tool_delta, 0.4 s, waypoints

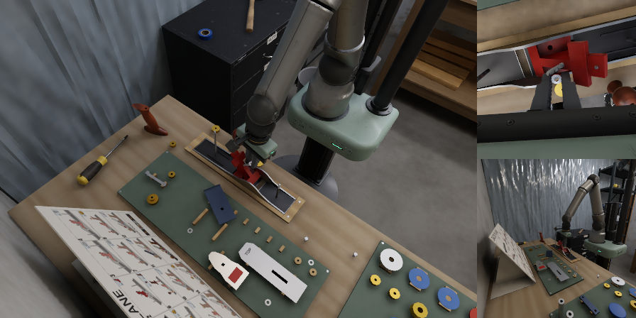R 57 754 519, -6 100 1, -69 -5 72, 13. Base. Camera 1639, 2 82 57, 100 -3 0

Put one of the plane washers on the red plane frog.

R501499506500500500497 B500500500
